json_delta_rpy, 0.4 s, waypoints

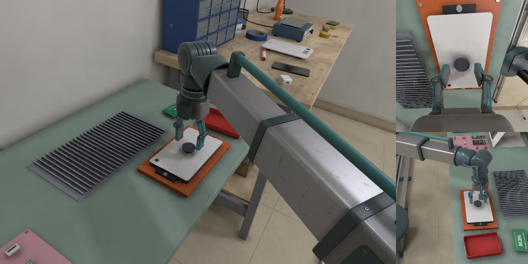R 682 -378 63, 0 0 -100, -100 0 0, 54. Camera 403 129 509, 37 -72 -58, -85 -51 10

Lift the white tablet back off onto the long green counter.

{"arm": {"position": {"x": -0.1, "y": 0.5, "z": -27.2}, "rotation": {"roll": 0.1, "pitch": -0.1, "yaw": 0.0}}}
